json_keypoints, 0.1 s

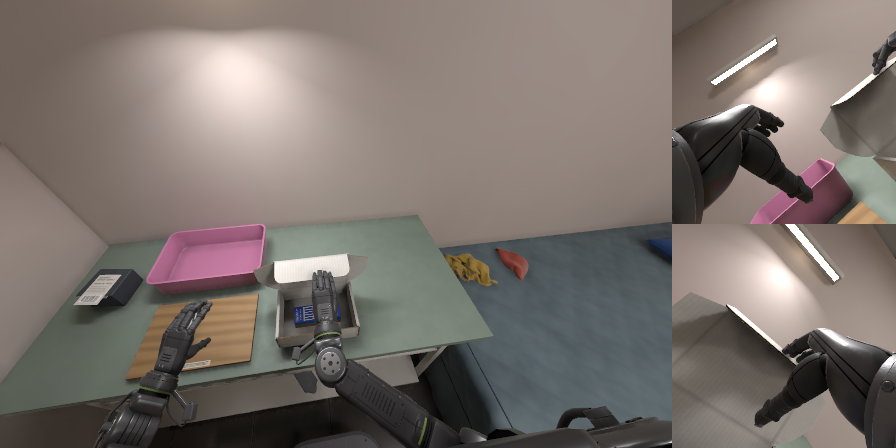R 475 -12 188, 83 0 -55, 55 -1 83, 81, tips 13 -10 103, 18 82 106, 3 87 106, -11 86 103, -24 88 86. L 412 264 208, 80 -27 -53, -50 17 -85, 81, tips 12 10 103, 18 -89 104, 3 -90 105, -10 -90 102, -24 -88 86. Base. Head -9 43. Camera 132 -11 757, 72 -11 -68, -15 -99 0
{"right": {"points": [375.0, -11.6, 254.3, 447.1, -11.6, 146.0, 502.8, -12.2, 229.8], "thumb": [12.7, -10.4, 103.2], "index": [17.8, 82.3, 106.4], "middle": [3.3, 87.3, 105.6], "ring": [-10.7, 85.7, 103.3], "little": [-23.6, 87.9, 85.7]}, "left": {"points": [315.0, 296.1, 271.2, 386.4, 272.8, 164.9, 436.8, 255.3, 250.2], "thumb": [12.3, 10.5, 103.2], "index": [18.0, -89.1, 104.2], "middle": [3.4, -89.8, 105.3], "ring": [-10.4, -90.0, 101.7], "little": [-23.7, -88.1, 85.6]}, "base": [0.0, 0.0, 0.000], "head": [-0.151, 0.749]}

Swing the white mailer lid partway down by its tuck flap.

{"right": {"points": [368.8, -15.6, 260.0, 429.4, -15.9, 145.0, 493.2, -16.2, 222.1], "thumb": [12.5, -10.3, 103.3], "index": [17.8, 78.3, 107.4], "middle": [3.3, 88.9, 104.9], "ring": [-10.6, 89.7, 102.5], "little": [-23.7, 87.8, 85.8]}, "left": {"points": [315.1, 296.0, 271.2, 386.5, 272.9, 164.8, 436.9, 255.3, 250.1], "thumb": [12.3, 10.6, 103.5], "index": [17.9, -89.3, 104.6], "middle": [3.4, -89.9, 105.3], "ring": [-10.4, -90.1, 101.7], "little": [-23.6, -87.5, 86.0]}, "base": [-0.1, -0.2, 0.000]}
